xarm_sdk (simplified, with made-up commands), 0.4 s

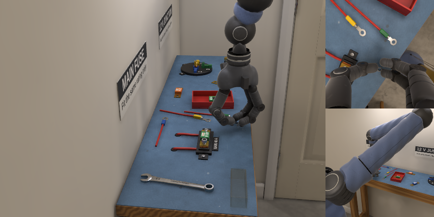R 624 -85 23, 0 1 -100, -89 -46 0, 4, tips 0 -15 159, 15 9 159, -15 13 161. Camera 617 902 550, 19 -88 -44, -98 -19 -3
arm.set_servo_cartesian([624.2, -84.7, 22.9, -180.0, 0.5, -62.3])
arm.set_gripper_position(21)
arm.move_thumb(0.0, -15.1, 158.9)
arm.move_index(15.2, 9.1, 159.2)
arm.move_middle(-15.2, 13.3, 160.8)

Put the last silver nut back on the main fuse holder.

arm.set_servo_cartesian([671.9, -56.4, 53.5, -180.2, 0.4, -64.6])
arm.set_gripper_position(0)
arm.move_thumb(0.0, -11.8, 157.1)
arm.move_index(15.2, 8.8, 159.1)
arm.move_middle(-15.2, 8.9, 158.7)
